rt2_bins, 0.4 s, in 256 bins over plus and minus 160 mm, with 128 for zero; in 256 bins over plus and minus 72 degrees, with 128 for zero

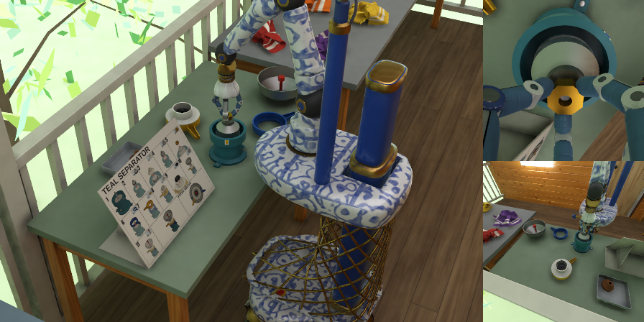R 393 -5 920, -1 -1 -100, -100 6 1, 27, tips 0 -19 146, 18 11 145, -21 12 146. Base. Camera -616 1555 2242, 40 -66 -64, -85 -52 1

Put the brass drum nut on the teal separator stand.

0 128 128 128 128 127 76 234 127 127 130 129 128 130 128 130 129 128 128 128
